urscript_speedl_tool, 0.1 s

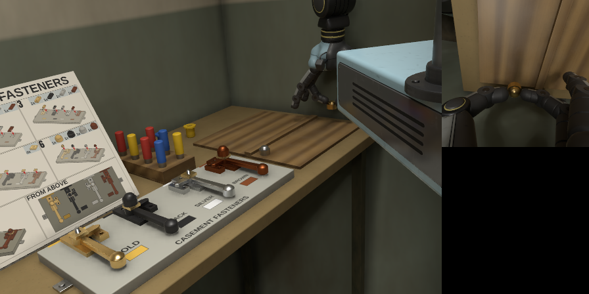R 271 337 1140, -1 99 11, -81 -7 58, 19, tips 0 -23 158, 30 96 176, 0 19 161, -30 95 176. Base. Camera 401, -4 35 93, 99 11 0

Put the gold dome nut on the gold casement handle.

speedl(in_tool([0.184, 0.066, -0.104, -0.11, 0.07, -1.16]), a=5)
rq_move(248)
set_thumb([0.000, 0.000, 0.000])
set_index([0.000, 0.000, 0.000])
set_middle([0.000, 0.000, 0.000])
set_ring([0.000, 0.000, 0.000])
set_base([0.000, 0.000, 0.00])
